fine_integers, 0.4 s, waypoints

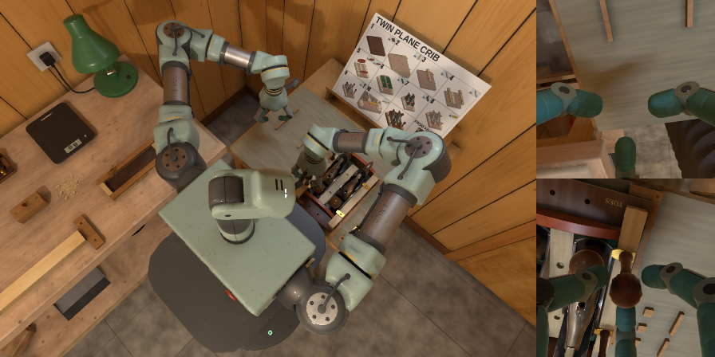R 358 56 117, 0 0 -100, 28 96 0, 31, tips 0 -24 147, 20 12 147, -20 12 147. L 427 287 150, 0 0 -100, 34 -94 0, 40, tips 0 28 133, 24 -14 132, -24 -14 133. Base. Camera -53 -159 1153, 28 27 -92, 70 -72 0
35806,5563,11730,-4479,-31082,37,3129,0,-2376,14656,2042,1179,14660,-2037,1192,14688,42694,28687,15038,30928,5490,-46,4003,0,2768,13290,2441,-1391,13242,-2439,-1430,13261,0,0,0

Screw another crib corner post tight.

35763,5497,11725,-4486,-31081,35,1151,0,-1576,14656,1320,717,14561,-1264,726,14592,42683,28690,15042,30928,5491,-44,3991,0,2761,13290,2391,-1350,13234,-2376,-1377,13254,4,1,-1
